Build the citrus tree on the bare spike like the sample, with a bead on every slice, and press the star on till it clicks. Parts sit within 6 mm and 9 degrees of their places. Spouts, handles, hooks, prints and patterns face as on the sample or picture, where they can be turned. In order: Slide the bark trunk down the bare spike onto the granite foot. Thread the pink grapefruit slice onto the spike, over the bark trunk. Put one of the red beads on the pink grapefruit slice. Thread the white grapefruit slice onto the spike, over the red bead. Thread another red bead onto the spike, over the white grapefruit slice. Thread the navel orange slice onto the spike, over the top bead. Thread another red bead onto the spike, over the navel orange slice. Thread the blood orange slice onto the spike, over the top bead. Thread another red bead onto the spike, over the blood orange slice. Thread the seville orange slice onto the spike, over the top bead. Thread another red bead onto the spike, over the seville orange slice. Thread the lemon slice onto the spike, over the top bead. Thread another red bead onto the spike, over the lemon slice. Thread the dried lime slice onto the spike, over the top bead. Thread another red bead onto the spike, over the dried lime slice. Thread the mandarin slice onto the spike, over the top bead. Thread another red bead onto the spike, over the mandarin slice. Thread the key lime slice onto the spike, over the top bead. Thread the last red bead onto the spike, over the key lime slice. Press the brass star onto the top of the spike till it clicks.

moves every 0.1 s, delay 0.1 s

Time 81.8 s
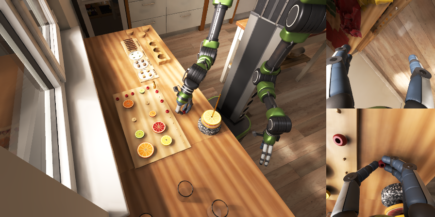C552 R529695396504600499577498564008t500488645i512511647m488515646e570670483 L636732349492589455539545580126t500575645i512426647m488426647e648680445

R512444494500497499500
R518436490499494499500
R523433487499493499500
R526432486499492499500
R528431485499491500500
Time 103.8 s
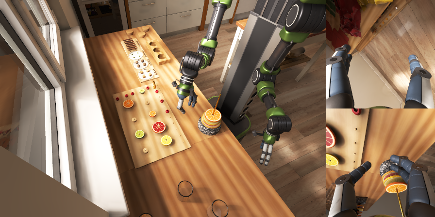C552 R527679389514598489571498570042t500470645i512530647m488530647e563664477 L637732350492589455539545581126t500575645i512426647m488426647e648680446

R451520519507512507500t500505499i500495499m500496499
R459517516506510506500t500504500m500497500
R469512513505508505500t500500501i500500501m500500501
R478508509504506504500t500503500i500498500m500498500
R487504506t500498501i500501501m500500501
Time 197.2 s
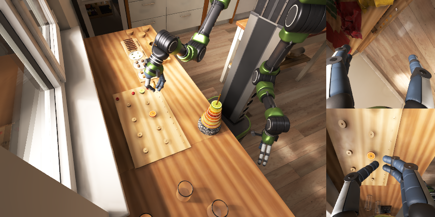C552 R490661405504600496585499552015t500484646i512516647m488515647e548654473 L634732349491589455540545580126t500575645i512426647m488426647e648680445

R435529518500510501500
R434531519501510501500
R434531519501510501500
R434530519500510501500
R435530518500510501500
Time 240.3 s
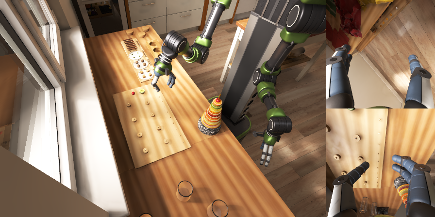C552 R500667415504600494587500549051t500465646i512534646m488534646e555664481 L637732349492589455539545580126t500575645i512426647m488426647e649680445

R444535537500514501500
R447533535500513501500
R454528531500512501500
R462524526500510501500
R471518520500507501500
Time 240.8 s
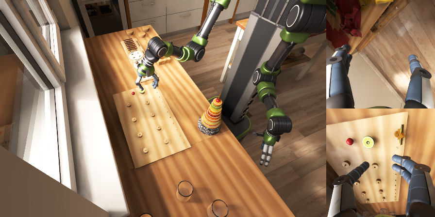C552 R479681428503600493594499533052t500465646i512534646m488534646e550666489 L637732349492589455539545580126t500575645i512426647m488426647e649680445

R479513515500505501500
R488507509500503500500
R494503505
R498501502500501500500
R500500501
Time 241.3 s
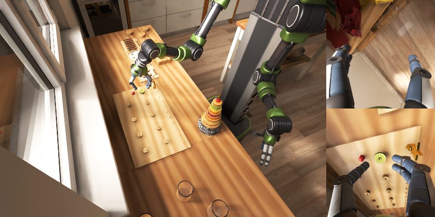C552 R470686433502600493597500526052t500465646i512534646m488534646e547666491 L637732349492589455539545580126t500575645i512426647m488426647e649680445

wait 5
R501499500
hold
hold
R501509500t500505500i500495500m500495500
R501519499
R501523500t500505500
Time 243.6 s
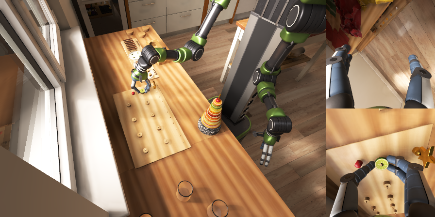C552 R470694433502600493597500525024t500480646i512522647m488521647e549667493 L637732349492589455539545580126t500575645i512426647m488426647e649680445

R504474499500499500500
R514461492500497500500
R526455485500494500500
R540456476500490500500
R549459471500488500500
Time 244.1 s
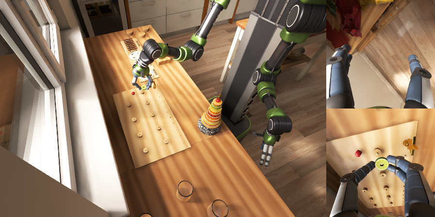C552 R474683430502600493596500529024t500480646i512522647m488522647e548666490 L637732349492589455539545580126t500575645i512426647m488426647e649680445

R554461467500486500500
R556463466500486500500
R557464466500486500500
R557464466500486500500
R557464466500486499500
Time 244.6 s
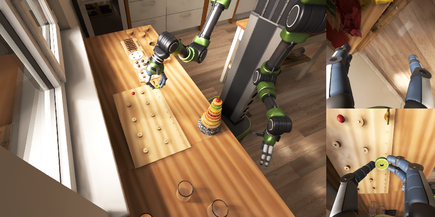C552 R497667416503600494588501547024t500480646i512522647m488522647e554664481 L637732349492589455539545580126t500575645i512426647m488426647e649680445

R557464465500486499500
R557464465500486499500
R558464466500486500500
R558464466500486500500
R557464466499486500500
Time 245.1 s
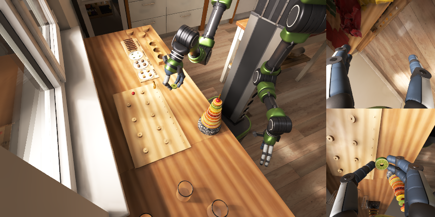C552 R519653402504600495578500563024t500480646i512522647m488522647e559659470 L637732349492589455539545580126t500575645i512426647m488426647e649680445

R557464466500486499500
R557464466500486499500
R557464466500486499500
R557466466500487499500
R555471467499488500500
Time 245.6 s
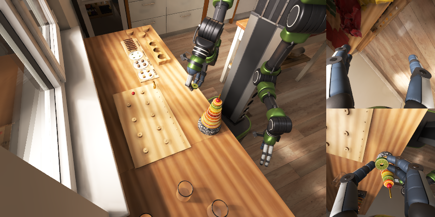C552 R538641390505600496567500575024t500480646i512522647m488522647e564652460 L637732349492589455539545580126t500575645i512426647m488426647e649680445

R553477469499491500500
R547485473499493500500
R540490477
R531495483
R523498488
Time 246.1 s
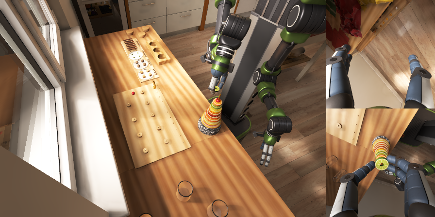C552 R557634378505600496558500581024t500480646i512522647m488522647e573644451 L637732349492589455539545580126t500575645i512426647m488426647e649680445

R514499493
hold
R503499500
hold
hold
hold
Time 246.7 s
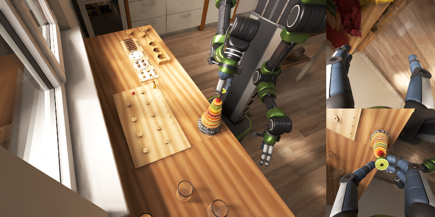C552 R561634376506600496558500582024t500480646i512522647m488522647e577643449 L637732349492589455539545580126t500575645i512426647m488426647e649680445

hold
R500499502
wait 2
R498501501
R497502500
R498503500
R499504501
R500507501
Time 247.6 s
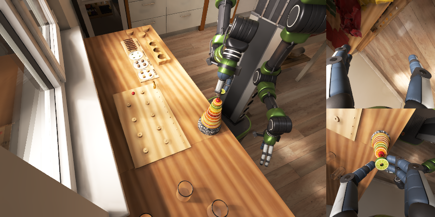C552 R561635375506600496558500582024t500480646i512522647m488522647e576643449 L637732349492589455539545580126t500575645i512426647m488426647e649680445

R500511502
R500516502
R500520502
R500521501
R500521502
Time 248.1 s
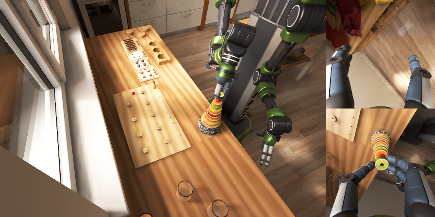C552 R561640375506600496558500581024t500480646i512522647m488522647e577646451 L637732349492589455539545580126t500575645i512426647m488426647e649680445

R501515502
hold
hold
hold
hold
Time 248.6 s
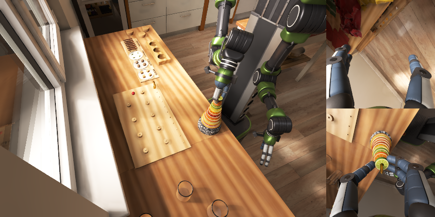C552 R561645375506600496558500582024t500480646i512522647m488522647e577649454 L637732349492589455539545580126t500575645i512426647m488426647e649680445

hold
Rt500502499i500498499m500498499
R499496502t500499500i500499500m500499500
R492490505t500498500i500502500m500502500
R483486509t500497500i500503500m500503500
R465491513501501500500t500497500i500505500m500505500
R449501516502502500500t500493500i500506500m500506500
R438515517503504500500i500504500m500504500
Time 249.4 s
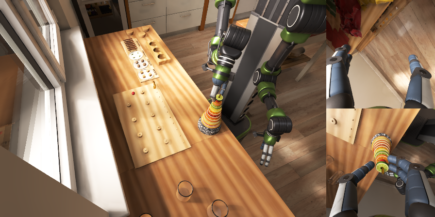C552 R555642378505600496558500581032t500477646i512525647m488527647e572648454 L637732349492589455539545580126t500575645i512426647m488426647e649680445

R435525518504505501500i500502500m500501500
R435532518504507501500
R436535518504508501500
R436537518504508501500
R435537518505508501500
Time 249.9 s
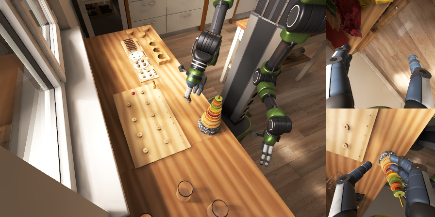C552 R530652384505600501564496576040t500471646i512528647m488528647e562651460 L637732349492589455539545580126t500575645i512426647m488426647e649680445

R435537518505508501500
R435537518505508502500
R435537518504508502500
R435537518504508502500
R435537518504508501500
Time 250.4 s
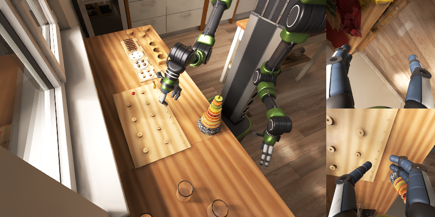C552 R507665389504600507571492570040t500471646i512528647m488528647e554651464 L637732349492589455539545580126t500575645i512426647m488426647e649680445

R436536518505508501500
R438535517505507501500
R443532516504507502500
R450528514503506502500
R459523512502505502500
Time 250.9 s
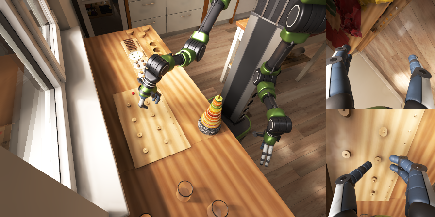C552 R483680396505599513578488561040t500471646i512528647m488528647e544647466 L637732349492589455539545580126t500575645i512426647m488426647e649680445

R468517510502504501500
R477512507
R486507505
hold
hold
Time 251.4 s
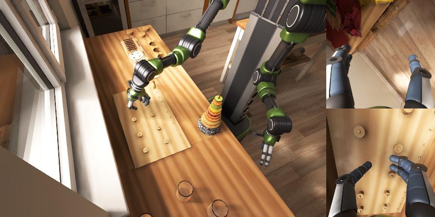C552 R470687399504599516581487557040t500471646i512528647m488528647e538642466 L637732349492589455539545580126t500575645i512426647m488426647e649680445

hold
hold
B500499500
B499491500
B496477500
B494461499
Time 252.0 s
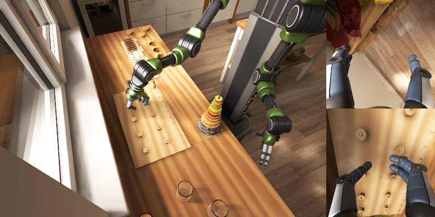C552 R469687400504599516581488557040t500471646i512528647m488528647e537641467 L636732350492589455539544581126t500575645i512426647m488426647e648680446

B492450499
B491444498
B491446499
B493455499
B495470500
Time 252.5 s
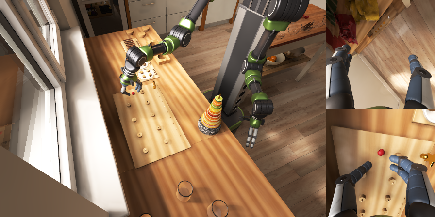C552 R457687429504599515582488557040t500471646i512528647m488528647e525642494 L624731378492589454540545580126t500575645i512426647m488426647e636680473

B498486500
hold
hold
hold
hold
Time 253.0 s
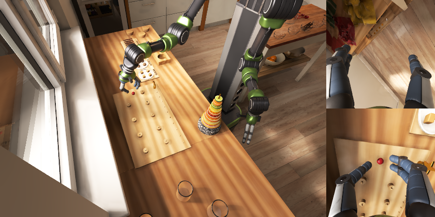C552 R456687430504599516582488557040t500471646i512528647m488528647e524641497 L623732379492589455540544580126t500575645i512426647m488426647e635680476

hold
hold
hold
hold
hold
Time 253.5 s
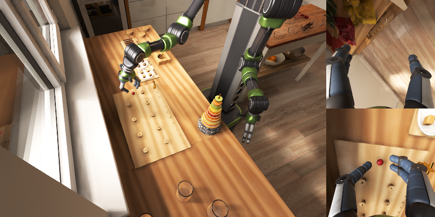C552 R456687431504599515582488557040t500471646i512528647m488528647e524641497 L622732380492589455540545580126t500575645i512426647m488426647e635680476

hold
hold
hold
hold
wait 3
R503507499
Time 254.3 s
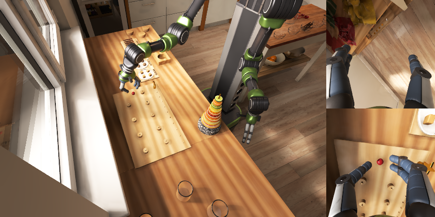C552 R456687431504599516582488557040t500471646i512528647m488528647e524642497 L623732380492589455540545580126t500575645i512426647m488426647e635680476

R504515496
R505522496
R503523498
R502516500
R501509501
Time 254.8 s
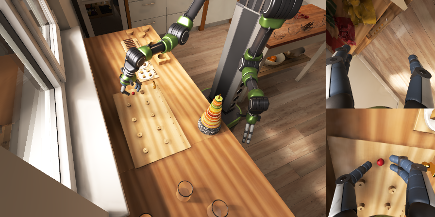C552 R457692430504599516582487557040t500471646i512528647m488528647e525642497 L623732380492589455540545580126t500575645i512426647m488426647e635680476

hold
hold
hold
R501505501t500499500
R501506502
hold
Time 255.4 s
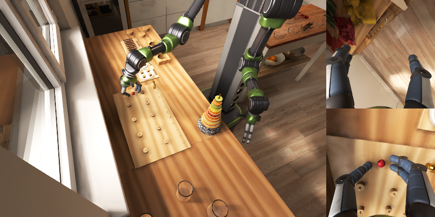C552 R457694429504599515582489557039t500472645i512528647m488528647e525642497 L623732380492589455540545580126t500575645i512426647m488426647e635680476

Rt500497501
hold
R502505502501500499500
Rt500496502
hold
Rt500501502i500496500m500495500
Rt500503501i500495500
Rt500504500i500495500m500495500
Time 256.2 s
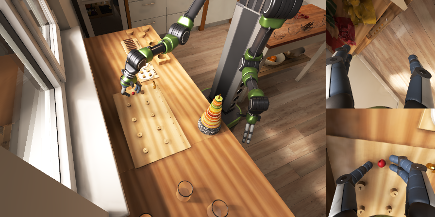C552 R456694429503599514582490556035t500474646i512526647m488525647e525642497 L623732380492589455540545580126t500575645i512426647m488426647e635680476

Rt500505500i500495500m500495500
R503506503t500505500i500495500m500495500
Ri500495500m500495500
Rt500505500i500495500m500495500
Rt500506500i500495500m500495500
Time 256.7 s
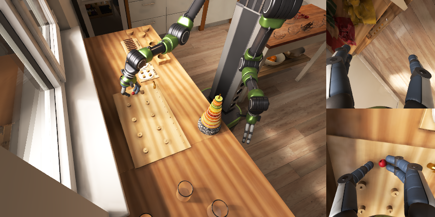C552 R456694429502599514582490556027t500475646i512519647m488519647e525642497 L623732380492589455540545580126t500575645i512426647m488426647e635680476

Ri500495500m500495500
Ri500495500m500494500
Rt500507499i500495500m500494500
Ri500495500m500494500
Rt500507499i500495500m500494500
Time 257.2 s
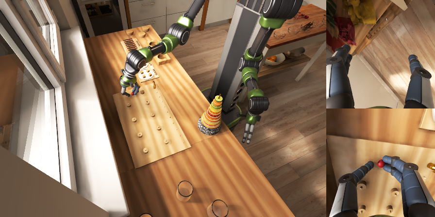C552 R456694429502599514582490556018t500477646i512512647m488511647e525642497 L623732380492589455540545580126t500575645i512426647m488426647e635680476

Ri500495500m500494500
Ri500495500m500495500
Rt500507500i500495500
Rt500502499i500499499
Rt500506498i500497498m500497498
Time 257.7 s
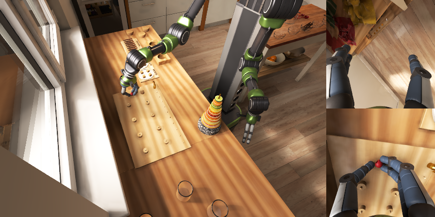C552 R456694429502599514582490556012t500477647i512507647m488506647e525642497 L623732380492589455540545580126t500575645i512426647m488426647e635680476

Rt500509496i500496497m500495497
Ri500496498m500496498
Rt500509498
hold
hold
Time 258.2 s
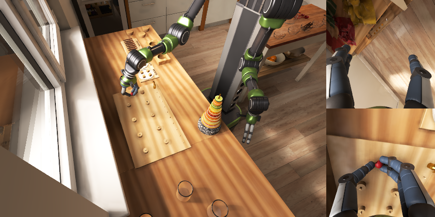C552 R456694429503599514582490556010t500478645i512506646m488504646e525642497 L623732380492589455540545580126t500575645i512426647m488426647e635680476

hold
R503504503
hold
R503503503
R503502503
hold
R503502503
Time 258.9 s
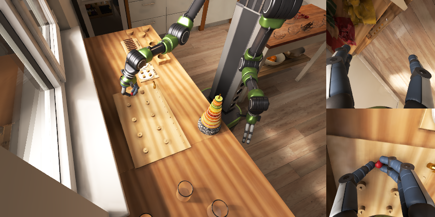C552 R456694429503599515582489556010t500479645i512507646m488504646e525642497 L623732380492589455540545580126t500575645i512426647m488426647e635680476

hold
hold
R502493503500500499500
R501486503499501498500
R499482502495503495500
R497482501491505492500
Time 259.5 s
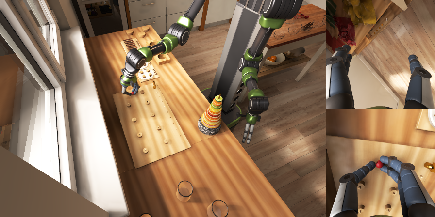C552 R457693429505599515582488556009t500480645i512507646m488505647e525642497 L623732380492589455540545580126t500575645i512426647m488426647e635680476

R496487501487507488500
R494491501485509486500t500506498i500494498m500495498
R494494501483510484500
R493496501482510484500
R494497501482510484500
